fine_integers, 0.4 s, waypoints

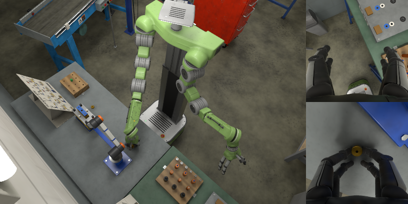R 538 121 17, 0 0 -100, 64 -77 0, 23, tips 19 -19 147, 18 20 147, -18 17 147, -18 -17 147. L 269 719 261, 17 47 -87, 91 -42 -5, 126, tips 18 74 147, 18 -74 147, -18 -74 147, -18 74 147. Base. Camera 845 541 1505, -39 -32 -86, -68 73 4
53800,12083,1653,-29501,-10728,6,2301,1857,-1905,14715,1842,1996,14736,-1842,1667,14653,-1842,-1654,14664,26929,71944,26057,-23334,-14751,-5809,12610,1842,7398,14659,1842,-7403,14656,-1842,-7404,14656,-1842,7405,14655,0,0,0

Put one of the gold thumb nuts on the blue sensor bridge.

53784,12050,1592,-29504,-10728,22,577,1858,-406,14006,1842,-306,13713,-1842,-273,13707,-1842,294,13718,26934,71947,26049,-23334,-14753,-5813,12610,1842,7401,14657,1842,-7409,14653,-1842,-7410,14653,-1842,7409,14653,-2,8,1
